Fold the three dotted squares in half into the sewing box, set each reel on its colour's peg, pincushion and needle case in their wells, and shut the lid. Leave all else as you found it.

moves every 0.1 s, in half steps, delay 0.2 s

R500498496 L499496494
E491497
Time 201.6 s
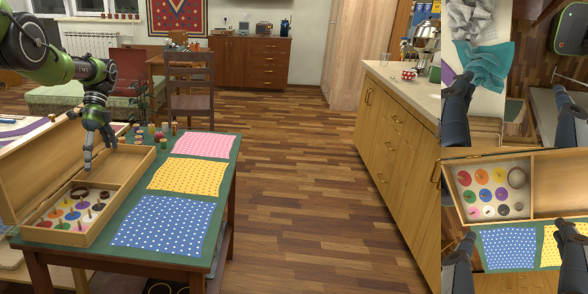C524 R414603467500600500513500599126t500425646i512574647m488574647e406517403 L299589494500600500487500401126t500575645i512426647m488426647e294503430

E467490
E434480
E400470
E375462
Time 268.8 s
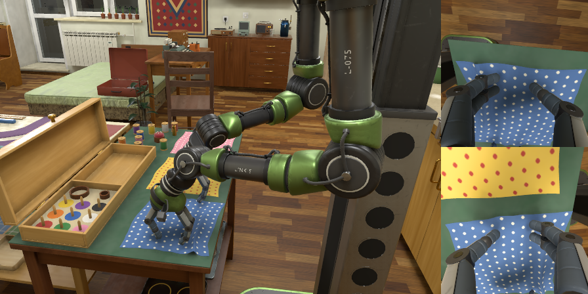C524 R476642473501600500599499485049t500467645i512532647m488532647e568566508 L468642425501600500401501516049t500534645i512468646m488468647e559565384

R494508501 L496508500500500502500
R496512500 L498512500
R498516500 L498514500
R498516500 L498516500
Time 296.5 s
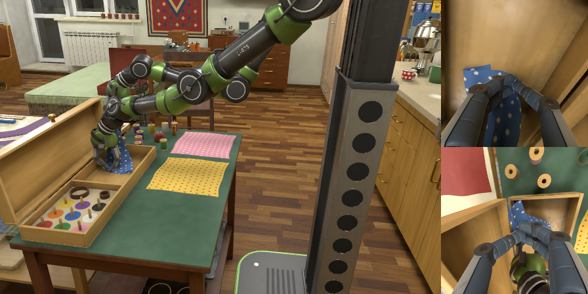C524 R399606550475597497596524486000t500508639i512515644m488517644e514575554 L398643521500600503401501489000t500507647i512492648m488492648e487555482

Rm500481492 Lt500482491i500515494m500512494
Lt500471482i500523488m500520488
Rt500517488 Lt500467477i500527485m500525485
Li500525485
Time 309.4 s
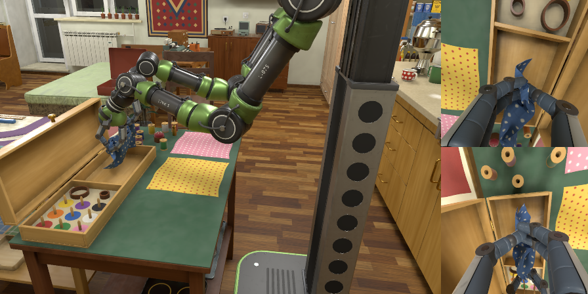C524 R413607545488599499598511486000t500510639i512512644m488516645e520578552 L414615504496600501400496508000t500521642i512510641m488509642e511578466

R523508493501500492500 L522474469498508500500
R517506494501500494500 L518482480500506500500
L509488489
R506500499
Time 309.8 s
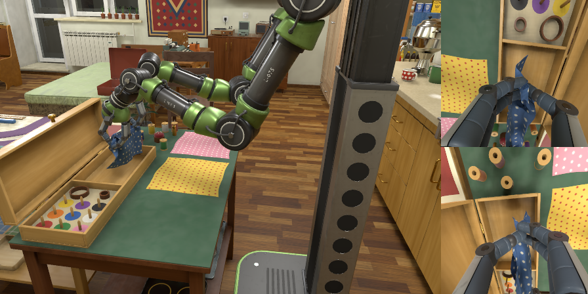C524 R418609544494600501599506486000t500510639i512512644m488516645e521578552 L418610498495600501401495513000t500521642i512510641m488509642e515581463

hold
hold
hold
hold
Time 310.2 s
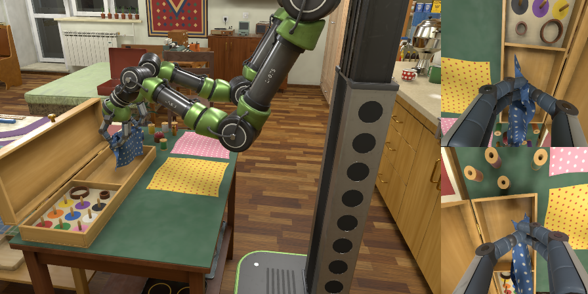C524 R418609544495600501599505486000t500510639i512512644m488516645e521578552 L418609497495600501401495515000t500521642i512510641m488509642e515581462

hold
hold
hold
R506506501500500502500 L508506501
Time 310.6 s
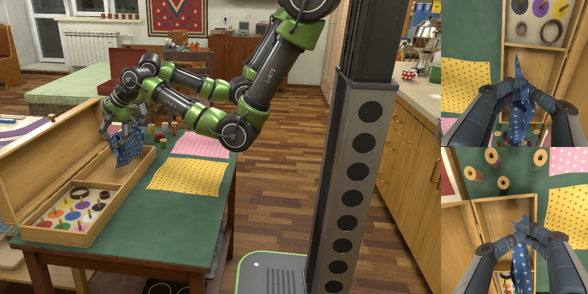C524 R418609544495600501599505486000t500510639i512512644m488516645e521578552 L418609497495600501401495514000t500521642i512510641m488509642e515581462

R513512504500500504500 L512514500
R519522506501500506500 L518524502500500502500
R521524507501500506500 L519530504
R519530508501500506500 L519534504
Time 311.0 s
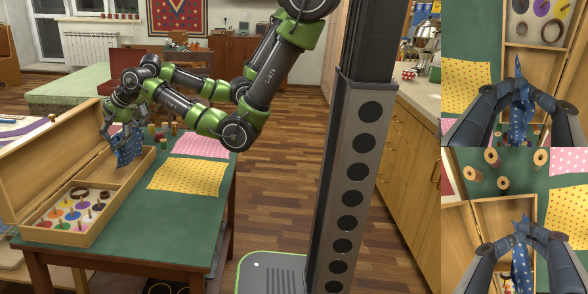C524 R419610544494600501599506486000t500510639i512512644m488516645e524580552 L419611497495600501401495514000t500521642i512510641m488509642e517582462

R513532508501500506500 L514536502500500502500
R505536507501500508500 L506538501500500504500
R493538505501500508500 L498538502
R480542504501500510500 L490538503500500504500
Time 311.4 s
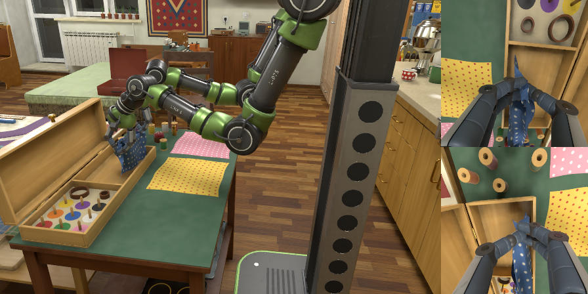C524 R422615545491600501599509486000t500510639i512512644m488516645e528582553 L422616497494600501401494514000t500521642i512510641m488509642e520583461

R468544506501500510500 L484540504500500504500
R461544507501500510500 L478540503501500506500
R455544508501500510500 L476540503501500506500
R455542508501500510500 L474536503501500506500
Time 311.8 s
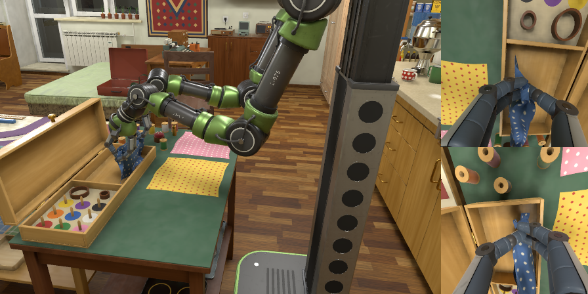C524 R418623547486599502598515486000t500510639i512512644m488516645e528582553 L420624498491600501401491514000t500521642i512510641m488509642e520583461

R457538507501500510500 L472534503501500506500
R461534507501500510500 L472532503501500506500
R463530507501500510500 L470530504501500506500
R465530506501500510500 L468530504501500506500
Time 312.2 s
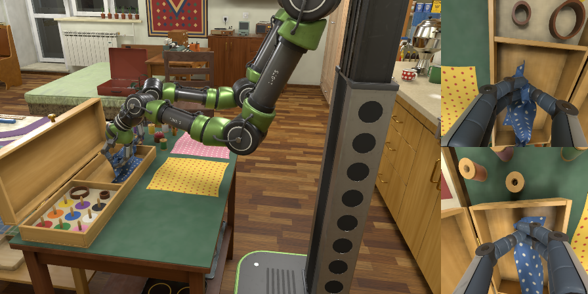C524 R410630548481598503597520486000t500510639i512512644m488516645e524580553 L415630499489599502402488514000t500521642i512510641m488509642e518582462

R464530504501500508500 L464528504
R466528504501500508500 L462526505500500504500
R466526504501500508500 L460526505500500504500
R468522504501500508500 L462524505501500506500
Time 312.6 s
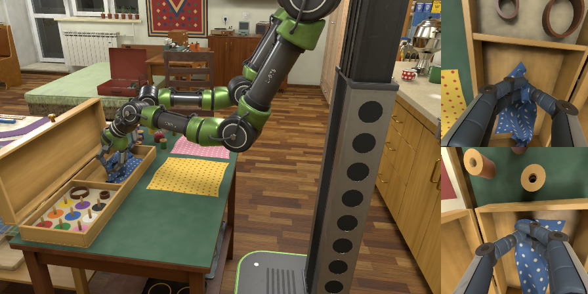C524 R403636549476597503596524486000t500510639i512512644m488516645e519577553 L409636500486599502402486514000t500521642i512510641m488509642e513580463

R472520503501500506500 L466522504
R478516503501500506500 L472516503500500504500
R484514504 L478512503
L488506501
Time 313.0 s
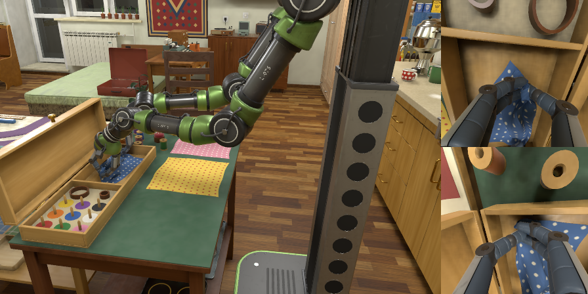C524 R398639550473596504595528486000t500510639i512512644m488516645e515575553 L403640500484599502402484514000t500521642i512510641m488509642e509578464

R496502500i500484493 L496502500500500502500
hold
Rm500482492
hold
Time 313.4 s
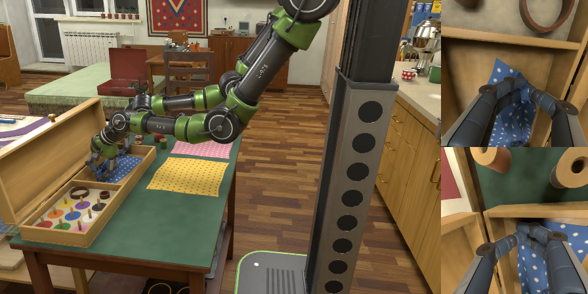C524 R396642550471596504595529486000t500511638i512511643m488513644e513574553 L400641501483599502402483514000t500521642i512510641m488509642e506576465

hold
R504496500t500511491i500486494m500484493 Lt500481492i500508494m500509493
R506494499t500494500i500496498m500493497 L500494500t500491498i500490501m500491501
R508494499t500479505i500506502m500504501 Lt500503503i500476505m500473505
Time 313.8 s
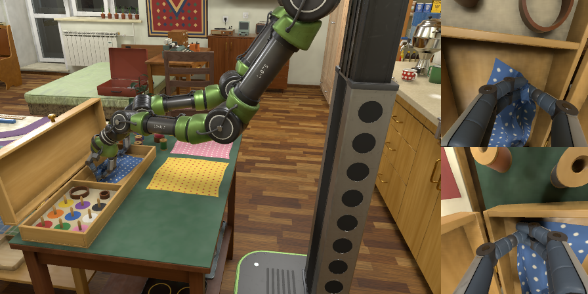C524 R396641550471596504595529486000t500511638i512511644m488513645e513574553 L400641501483598502403483514000t500521642i512510641m488509642e506576465

R508494499t500474507i500510503m500508502 L502492500t500509504i500470505m500468505
R506494501t500473507m500510503 Lt500513504i500471504m500471503
Rt500482504i500507502 Lt500508502i500478502m500482501
R504494500 Lt500503500i500488500m500492500
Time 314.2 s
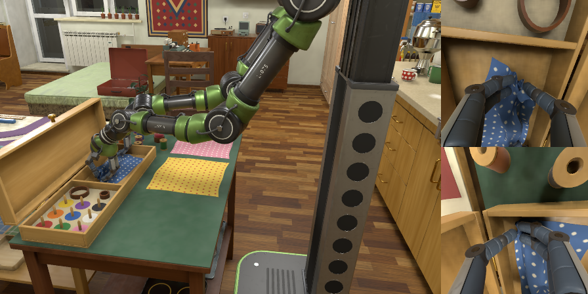C524 R397641550471596504595529486014t500487644i512518646m488518646e514575553 L400641501483598502403482514028t500526645i512483646m488480646e507576465

Rt500493501m500501500 L502498500i500495500
R502496500t500494501 L500496500i500499500
R502494500
R502492500t500494501
